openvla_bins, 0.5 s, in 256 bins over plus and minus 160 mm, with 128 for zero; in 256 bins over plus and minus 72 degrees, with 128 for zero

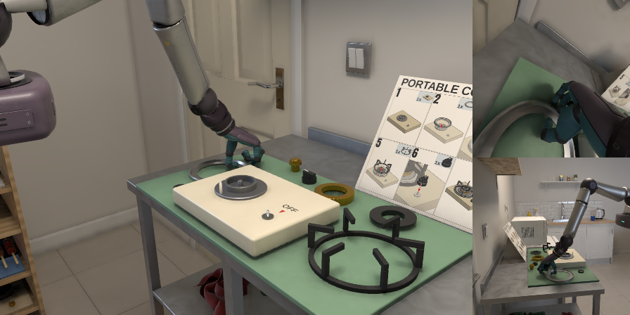R 24 29 1274, 4 94 34, 94 -16 32, 22, tips 17 21 106, 17 72 108, 6 44 74, -10 40 66, -21 39 60. Base. Camera 1337, -5 -94 -34

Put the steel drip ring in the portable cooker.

129 132 130 128 128 128 57 128 128 128 128 128 128 128 128 128 128 128 128 128 128 128 128 128 128
